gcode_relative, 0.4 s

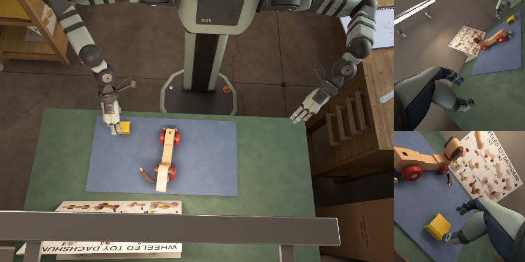R 434 -343 85, 1 1 -100, 100 4 1, 58, tips 13 4 105, 20 75 105, 5 74 105, -8 34 55. L 426 286 184, 24 -23 -94, -72 61 -33, 42, tips 13 -12 105, 20 -67 105, 6 -66 105, -8 -34 56. Base. Camera 793 -115 1065, -32 6 -95, -1 100 6

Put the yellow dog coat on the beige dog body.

T1 G91 G1 X-1.9 Y2.2 Z-36.9 A-0.4 B0.5 C-0.5 S58.3
T2 G91 G1 X-0.3 Y0.4 Z0.0 A0.0 B0.0 C0.0 S42.1
